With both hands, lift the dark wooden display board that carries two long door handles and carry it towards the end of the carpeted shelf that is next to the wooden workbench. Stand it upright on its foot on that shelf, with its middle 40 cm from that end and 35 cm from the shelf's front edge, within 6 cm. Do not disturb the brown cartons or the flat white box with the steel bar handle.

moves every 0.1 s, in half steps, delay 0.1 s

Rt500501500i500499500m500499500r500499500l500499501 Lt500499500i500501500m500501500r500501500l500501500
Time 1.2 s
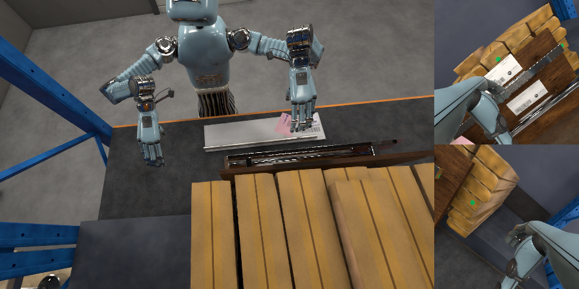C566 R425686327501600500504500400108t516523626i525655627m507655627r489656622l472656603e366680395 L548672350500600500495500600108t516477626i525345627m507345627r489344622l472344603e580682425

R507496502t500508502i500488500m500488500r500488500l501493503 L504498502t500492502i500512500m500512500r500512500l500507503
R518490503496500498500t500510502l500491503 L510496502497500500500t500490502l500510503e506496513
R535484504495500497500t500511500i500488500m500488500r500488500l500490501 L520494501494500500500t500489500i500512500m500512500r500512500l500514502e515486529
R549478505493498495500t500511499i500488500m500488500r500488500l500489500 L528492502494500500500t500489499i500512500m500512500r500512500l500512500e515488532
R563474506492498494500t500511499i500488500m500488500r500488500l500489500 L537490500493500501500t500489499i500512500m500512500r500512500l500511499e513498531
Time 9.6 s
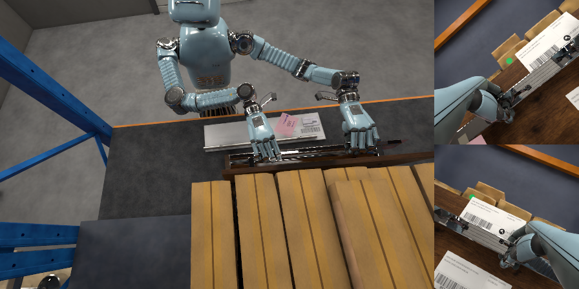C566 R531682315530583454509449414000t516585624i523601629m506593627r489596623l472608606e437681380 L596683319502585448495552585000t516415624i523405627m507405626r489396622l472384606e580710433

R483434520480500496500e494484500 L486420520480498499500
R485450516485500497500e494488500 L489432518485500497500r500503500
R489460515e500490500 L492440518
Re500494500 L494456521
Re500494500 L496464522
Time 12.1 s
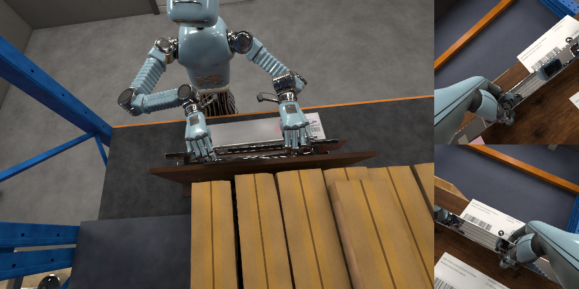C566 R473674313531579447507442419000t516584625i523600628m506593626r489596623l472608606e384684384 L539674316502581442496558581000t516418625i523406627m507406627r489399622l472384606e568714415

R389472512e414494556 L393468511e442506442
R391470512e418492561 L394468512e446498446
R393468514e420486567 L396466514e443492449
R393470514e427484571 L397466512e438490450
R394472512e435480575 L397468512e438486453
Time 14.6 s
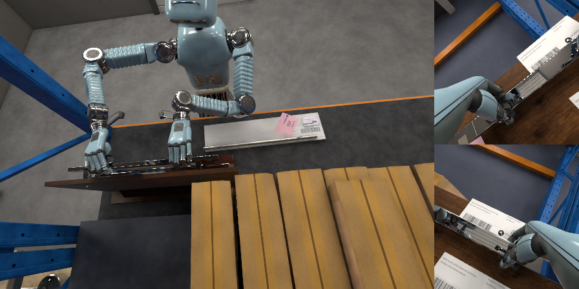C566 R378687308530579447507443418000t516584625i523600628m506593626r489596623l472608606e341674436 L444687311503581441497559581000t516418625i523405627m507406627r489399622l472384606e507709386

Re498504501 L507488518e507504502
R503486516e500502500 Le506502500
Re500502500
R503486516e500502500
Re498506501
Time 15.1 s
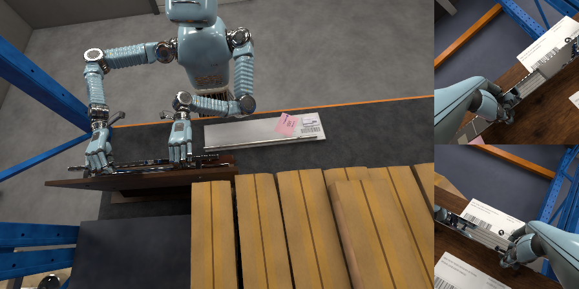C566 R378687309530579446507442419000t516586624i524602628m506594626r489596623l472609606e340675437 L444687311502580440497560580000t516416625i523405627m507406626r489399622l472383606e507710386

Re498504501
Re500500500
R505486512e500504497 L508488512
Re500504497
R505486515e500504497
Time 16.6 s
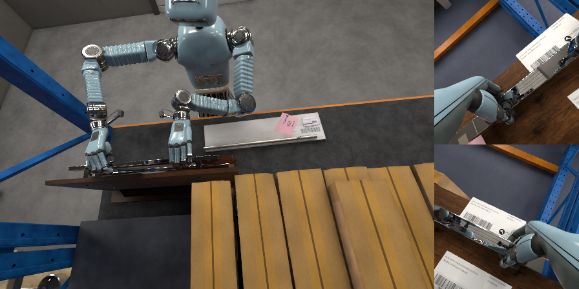C566 R378687309531583454507450414000t516584625i524604628m506595627r489597623l472611606e342668436 L444687312502586448497552586000t516418625i523402627m507404627r489397623l472382606e507704384

R504494510524500500500t500482502i500516499m500511500r500512500l500510500 L505492515524498500500t500513502i500487500m500484499r500492500l500492500e486468493
R505496509518498503500t500485504i501514499m501513500l500507500 L503494513518500500500t500508502i500485499m499483498r500488499l500492500e495470494
R502498506t500483500i501512499m501521499r500512499l500508500 L501498510510500499500t500513501i501483499m499484498r500485498l500494500
R501500504503500500500t500491499i501503500m501518499l500505500 Li501487499r500487498l500498500
R500502503t500497498i500497500m500510499l500501500 Li501498500m500498501r500496500l500503500
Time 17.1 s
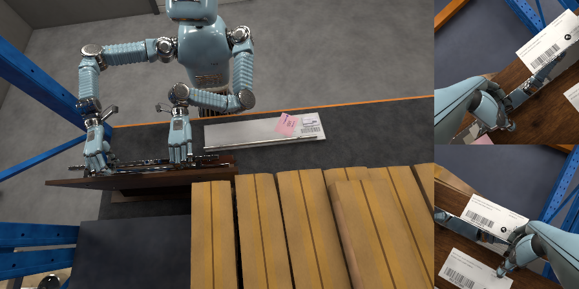C566 R379686311530590467508464407034t516567629i524622627m506613627r489611623l473622606e343667433 L444686314501592461496539592032t516432628i524383627m506383626r489382622l472370606e505699383

Rt500500498i500494500m500498500l500495500 Lt500502499i500505501m500504502r500504501l500507500
Rt501501498i500495500m500494501 L503502500i500506501r500506501l500508500
Lt500501500l500507500
Rt500499500 Lr500502500
R500492500 L501492502l500504500
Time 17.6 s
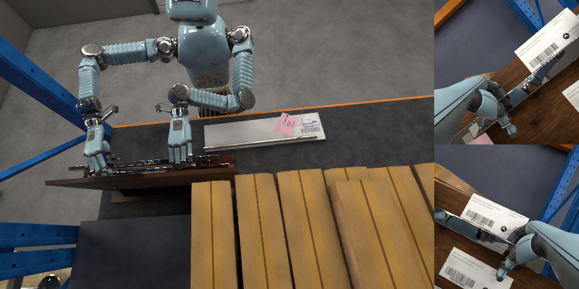C566 R379686311530590468507464407039t516562627i525618627m507618627r489618622l473621606e343667433 L444686314502593462496538592040t516439628i525383627m506382628r489381622l473376606e505699383

R502478499 L502478499
R503464497 L502462499l500503500
R500454497 L500448497
R500446497 L502440496l500500501
R502438496 L504434499l500499500
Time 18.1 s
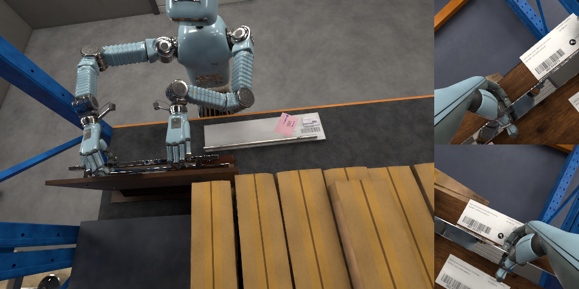C566 R378678310530590468507464407040t516561627i525617627m507617627r489618622l473620606e344666431 L444678313502593462496538593041t516440627i525383627m506382628r489382622l473381606e503691382

R504442510503502503500t500490501i500510500m500510500r500510500l500510500 L516440518503500500500t500510500i500490500m500490500r500490500l500489500
R504452541504502505500 L531458548506498500500
R505464567505502506500 L539474572506500500500e524486497
R505476583507502508500r500503500 L542482582508500501500
R505486583508500506500 L541486581508500501500e555454500
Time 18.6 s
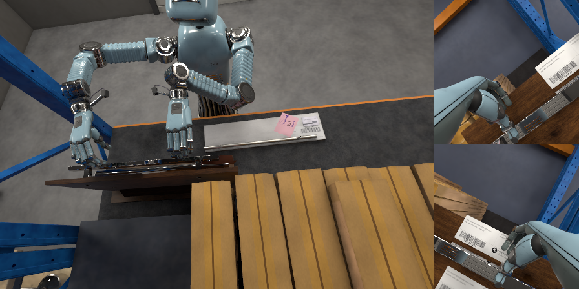C566 R379667318527591470507467406058t516552628i525627627m507627627r489627622l473630606e344663435 L450666322501594465496535594058t516448628i525373627m506373628r489372622l473370606e505686382

R506490577508500506500 L539488575510500499500e592406508
R505490567508500506500e499484535 L538490565510498499500e588394519
R503492556507500505500e501486541 L534494555510498499500e564420522
R502498536504500502500e502488530 L522498534e537454515
R500500516503500500500 L507496515e515478508
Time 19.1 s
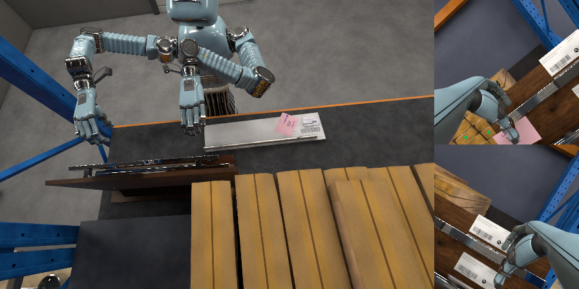C566 R380663338521595475508473404059t516551628i525627627m507627627r489628622l473630606e343657453 L460664342501596472496529596059t516449628i525373627m506373628r489372622l473370606e525666385

L503500503503500500500e504496502
R500498497 Le500500500
hold
hold
hold
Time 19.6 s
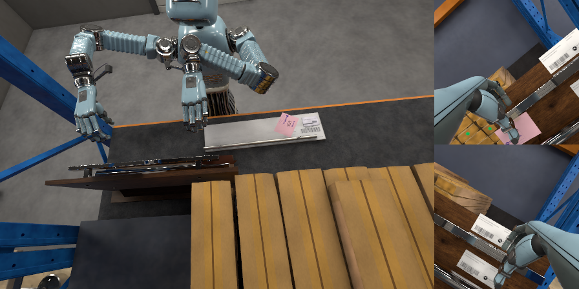C566 R380664339521595476508474404059t516551628i525627627m507627627r489628622l473630606e343657453 L461664343501596473496527596059t516449628i525373627m506373628r489372622l473370606e525665385

hold
R501500502
R503500503
hold
hold
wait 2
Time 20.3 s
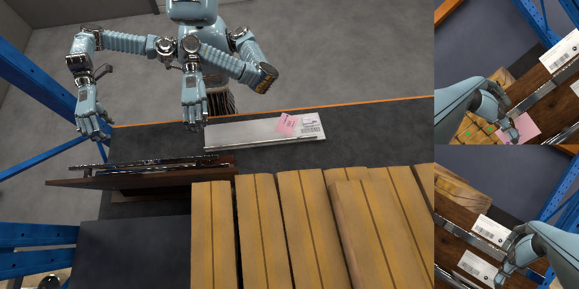C566 R380664339521595476508474404059t516551628i525627627m507627627r489628622l473630606e343657453 L461664343501596473496527596059t516449628i525373627m506373628r489372622l473370606e525665385

hold
hold
hold
hold
hold
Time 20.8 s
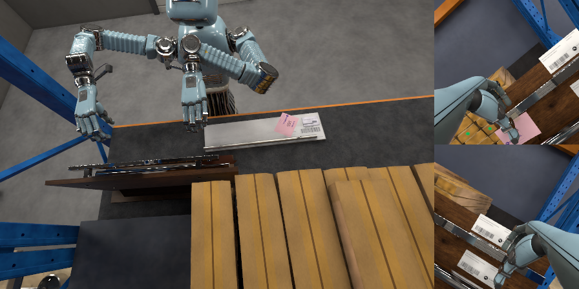C566 R380664339521595476508474404059t516551628i525627627m507627627r489628622l473630606e343657453 L461664343501596473496527596059t516449628i525373627m506373628r489372622l473370606e525665385

done
